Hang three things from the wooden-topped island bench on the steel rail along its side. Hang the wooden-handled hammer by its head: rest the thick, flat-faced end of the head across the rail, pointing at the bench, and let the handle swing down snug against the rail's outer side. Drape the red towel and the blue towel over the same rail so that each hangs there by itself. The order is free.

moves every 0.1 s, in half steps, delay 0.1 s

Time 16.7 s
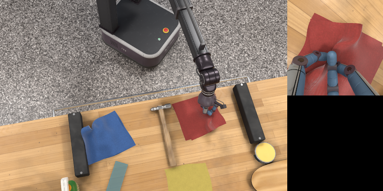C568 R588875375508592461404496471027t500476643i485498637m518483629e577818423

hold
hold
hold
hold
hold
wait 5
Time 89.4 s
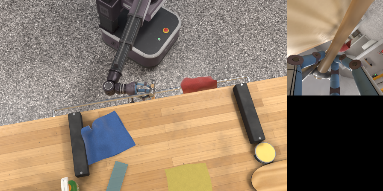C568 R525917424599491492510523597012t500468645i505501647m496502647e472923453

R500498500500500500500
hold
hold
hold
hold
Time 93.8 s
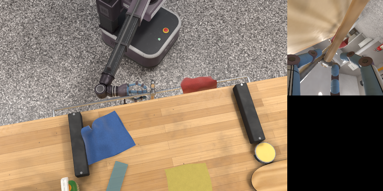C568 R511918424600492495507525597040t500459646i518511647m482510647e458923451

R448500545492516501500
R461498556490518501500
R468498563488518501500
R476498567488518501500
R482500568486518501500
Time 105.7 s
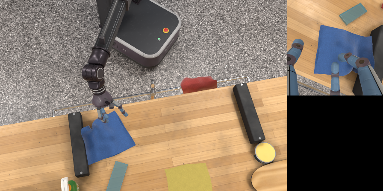C568 R469851359518583448402509481058t500418646i513508647m488507647e465799415

R490510439506496524500
R495506466503498514500
R499502486
hold
R500500500
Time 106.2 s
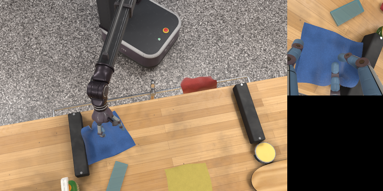C568 R467853346506588453403495477058t500418646i513508647m488507647e469799400

hold
R500502500
R500510500e500510500
R500526500e500526500
R500544500e500542498
R500560500e500552496
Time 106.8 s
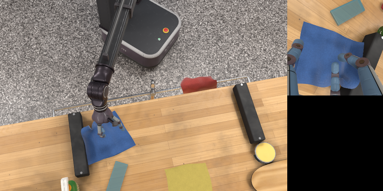C568 R467857346506588452403495478058t500418646i513508647m488507647e469803400

R500570500e501556492
R500570500e501556494
R500566500e500556496
R500556500e498556504
R500538500e499544508
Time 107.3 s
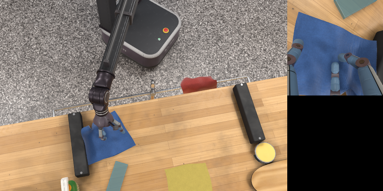C568 R467870346506588454403495477058t500418646i513508647m488507647e469815399

hold
hold
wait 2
R500502500
R500508500e500508500
R500518500e500518500
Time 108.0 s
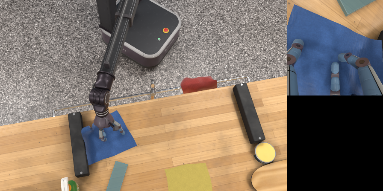C568 R467873346506588452403495478058t500418646i513508647m488507647e469819400

R500520500e500522500
R500516500e500516500
hold
R502508498
hold
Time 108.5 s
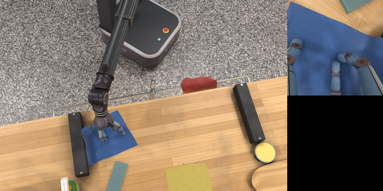C568 R466875347508587452402497478056t500415645i513508647m494506644e468821400

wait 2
R504500498
R504498498
hold
R502498498
R502500498
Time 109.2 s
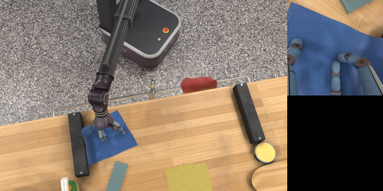C568 R467874347508588453403497478057t500416646i513508647m493506645e468821400

hold
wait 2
R502502498
Rt500509501i498499500m498499501
Rt500520501i496498500
Rt500525501
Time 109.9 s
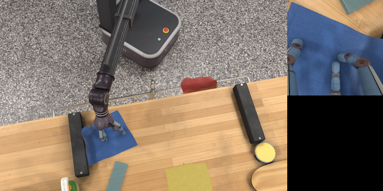C568 R467874346507588453403496477056t500417646i513508647m492506645e468820400

Rt500524501
Rt500521500
Rt500518500
Rt500514500
Rt500512500
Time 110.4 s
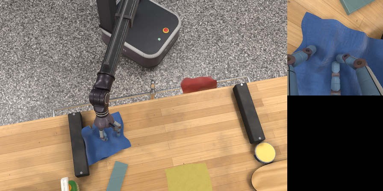C568 R467874346507588453403496478032t500449646i509506647m492506645e469820400

Rt500512500
Rt500512500
Rt500512500
Rt500512500
Rt500512500
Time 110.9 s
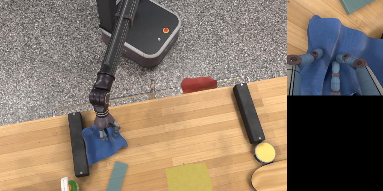C568 R467874346507588452403496478022t500465647i509506647m492506645e469820400

Rt500512500
R498502498t500513500
Rt500513500
Rt500504498i496497498m501498499
Rt500510494i484490491m513491493
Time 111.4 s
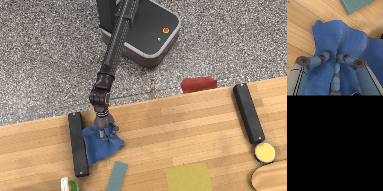C568 R467874346507588452403495477011t500481647i509506647m492506646e469820400

Rt500517490i475485483m522485485
R500500500t500519490i475486481m524486482
hold
hold
hold
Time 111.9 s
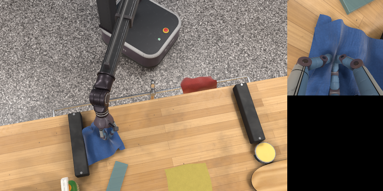C568 R467874346506588452403495478001t500485644i505500644m495501644e469820400

hold
R500500500
hold
hold
hold
hold
hold
hold
hold
hold
hold
R500500500
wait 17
R500498500
R500490500e500490500
R500478500e500480500
R500464500e500466500
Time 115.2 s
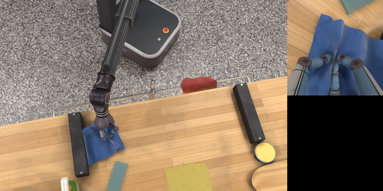C568 R467874346506588452403495477001t500485644i505500645m495501644e469820400

R500452500e500454500
R500440500e498448504
R500430500e499444508
R500430500e499444508
R500434500e498444504
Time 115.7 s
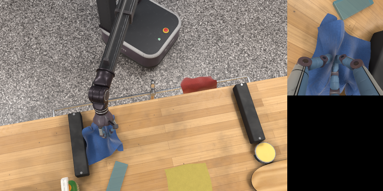C568 R467863346506587451403495478001t500485644i505500645m495501644e469808401

R500434500e500444502
R500434500e500444502
R500436500e500444502
R500434500e500444502
R500434500e500444502
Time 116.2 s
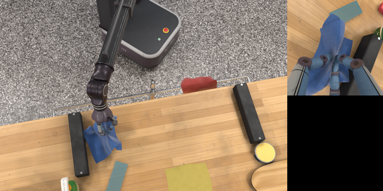C568 R467850346506587451403495478001t500485644i505500645m495501644e469795400

R500434500e500444504
R500432502e500444504
R500434500e500444502
R500434500e500444502
R500436500e500444500
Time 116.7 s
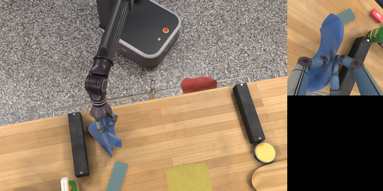C568 R467839346506587451403494478001t500485644i505500645m495501644e469785401

R502436500e500444500
R502440500e502444498
R502450500e501446494
R500464500e499460494
R500480500
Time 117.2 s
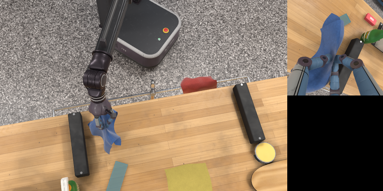C568 R467826346506588452403495478001t500485644i505500645m495501644e469771400

hold
hold
hold
hold
hold
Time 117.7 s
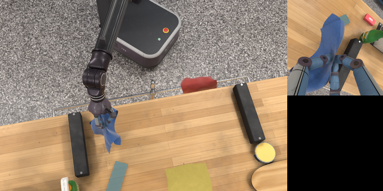C568 R467824346506588453403495478001t500485644i505500645m495501644e469770400

hold
hold
hold
hold
hold
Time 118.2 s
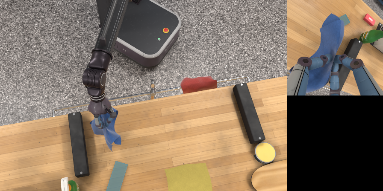C568 R467824346506588452403495478001t500485644i505500645m495501644e469770400

hold
hold
hold
hold
hold
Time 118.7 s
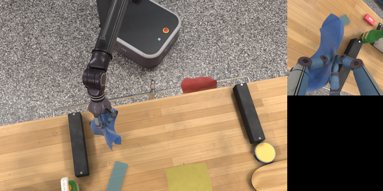C568 R467824346506588452403495478001t500485644i505500645m495501644e469770400

R500500502500498500500
R499500508500494504500
R496500517499486508500
R495500529499478514500
R494500541498470518500
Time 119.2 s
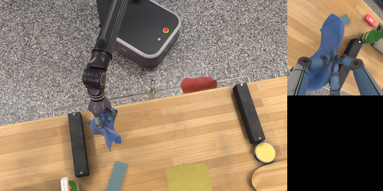C568 R467824348506588453404492473001t500485644i505500645m495501644e469770402

R495500555498460524500
R496500567497450530500
R496502579497440536500
R495502589498434540500
R495502595500430542500
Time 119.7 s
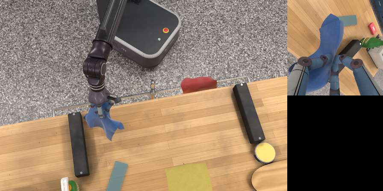C568 R466824359504588453419475447001t500485644i505500645m495501644e469770412

R495502597500428544500
R495500597500426544500
R495502595500428542500
R496502589502432540500
R498502581501440536500
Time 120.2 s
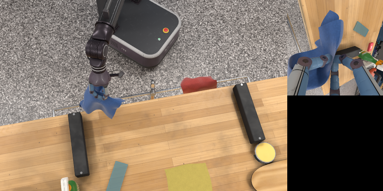C568 R464825382500589454474456414001t500485644i505500645m495501644e471770436

R498502566501450530500
R499502554502458524500
R500502542502468520500
R501500530501476514500
R502500518501486508500
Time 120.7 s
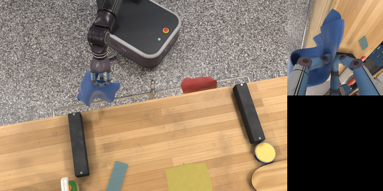C568 R464825395498589455513455412001t500485644i505500645m495501644e473770447

hold
R500500502
hold
hold
hold
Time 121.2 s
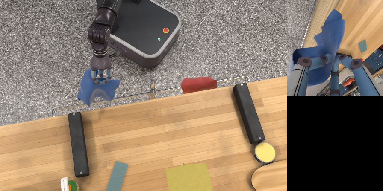C568 R464825396498589455518456412001t500485644i505500645m495501644e473770448

hold
hold
hold
hold
hold
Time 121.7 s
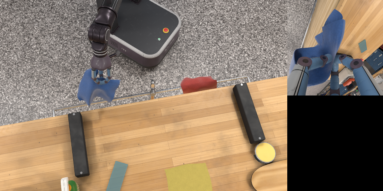C568 R464825396498589455518456412001t500485644i505500645m495501644e473770448

hold
hold
hold
hold
hold
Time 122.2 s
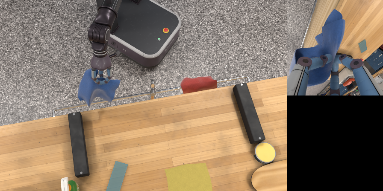C568 R464825396498589455518456412001t500485644i505500645m495501644e473770448

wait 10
R500504500
R500514500e500514500
R500526500e500528500
R500540500e502540500
R500550500e502548500
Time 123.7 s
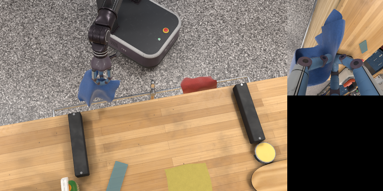C568 R464829396498589455518456412001t500485644i505500645m495501644e473774448

R500560500e502554496
R500568500e501556492
R500568500e501556492
R500568500e501556494
R500566500e502556498
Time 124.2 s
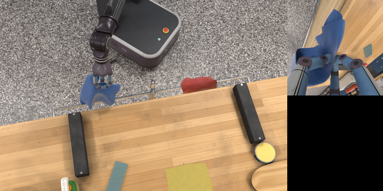C568 R464842396498590456518457411001t500485644i505500645m495501644e473786447

R500564500e502556500
R500564500e502556500
R500566500e502556498
R500566500e500556498
R500566500e500556498
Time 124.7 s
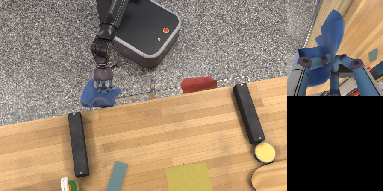C568 R464854396498590456518457411001t500485644i505500645m495501644e473799447

R500566500e500556500
R500564500e502556500
R500566500e502556500
R500564500e502556500
R500564502e502556500
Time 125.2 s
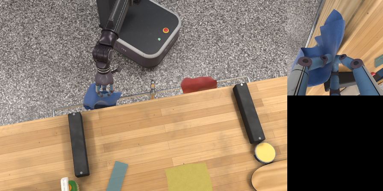C568 R464865396498590456518457411001t500485644i505500645m495501644e473809447

R500566502e502556500
R500566500e500556500
R500566500e500556498
R500564500e502556500
R500558500e502556504
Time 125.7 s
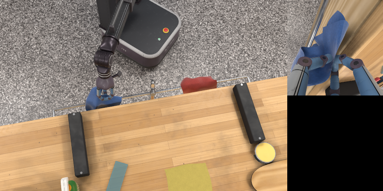C568 R464879396498590456518457411001t500485644i505500645m495501644e473824447

R500550500e503554508
R500538500e501540506
Re500524504
hold
hold
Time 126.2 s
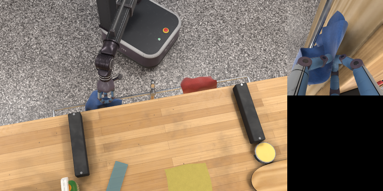C568 R464886396498589455518456412001t500485644i505500645m495501644e473832448

R500500500
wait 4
R501502506500498500500
R499502514500494502500
R496502524502492502500
R495502531504490500500
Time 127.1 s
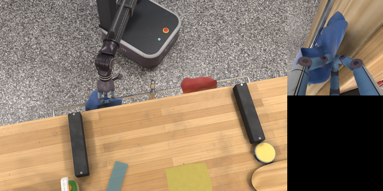C568 R464887397498589455520456412001t500485644i505500645m495501644e472832450

R493502535504488500500
R491504535504488500500
R493502531502490500500
R496502524502492500500
hold
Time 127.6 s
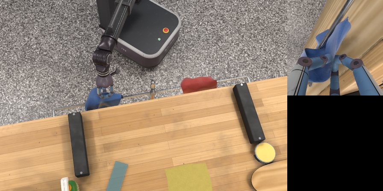C568 R463887405502590457526458413001t500485644i505500645m495501644e469832455

hold
hold
R498500500
hold
hold
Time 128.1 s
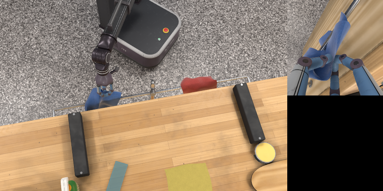C568 R463887406503590458528459413001t500485644i505500645m495501644e469832456

hold
hold
hold
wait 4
R502510500e500510500
R502526500e500526500
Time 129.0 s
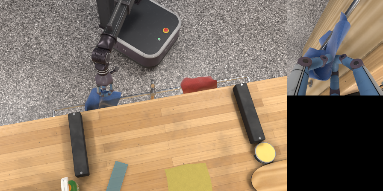C568 R463887406503590457528459413001t500485644i505500645m495501644e469832456

R500544500e500542500
R500554500e500552498
R500554500e500554500
R500542500e500542500
hold
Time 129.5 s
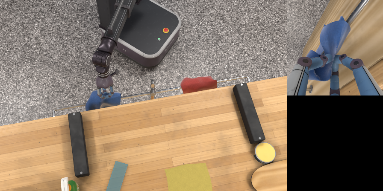C568 R463897406502590457528458413001t500485644i505500645m495501644e469842456

hold
hold
hold
hold
hold
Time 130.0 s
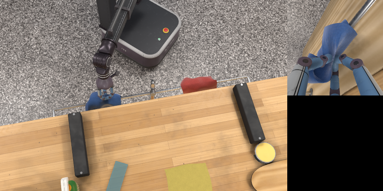C568 R463898406503590457528458413001t500485644i505500645m495501644e469843456

hold
hold
hold
hold
hold
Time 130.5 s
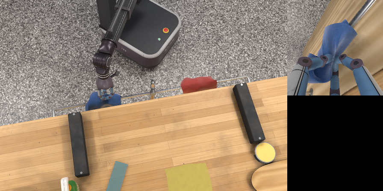C568 R463898406503590457528458413001t500485644i505500645m495501644e469843456

hold
hold
hold
hold
hold
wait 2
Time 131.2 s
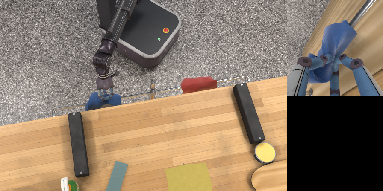C568 R463898406503590457528458413001t500485644i505500645m495501644e469843456

R498502504500498500500
R499502510502496502500
R496502518502494504500
R496502524504492504500
R495504529504492504500
